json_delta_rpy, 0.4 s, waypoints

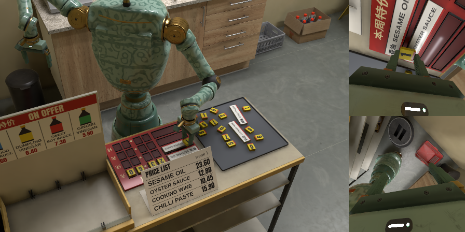R 273 -388 1100, 0 0 -100, 0 -100 0, 110. L 366 375 860, 0 1 -100, -67 -75 0, 39. Base. Camera 1574 554 2140, -72 -15 -68, -22 97 3

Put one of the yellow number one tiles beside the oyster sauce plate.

{"right": {"position": {"x": 0.1, "y": 0.0, "z": -0.1}, "rotation": {"roll": 0.1, "pitch": 0.0, "yaw": 0.0}}, "left": {"position": {"x": 60.7, "y": -95.2, "z": -0.1}, "rotation": {"roll": -0.4, "pitch": -0.5, "yaw": -5.6}, "grip": 0.00}, "base": {"forward": 0.2, "left": -0.1, "turn_left": 0.0}}
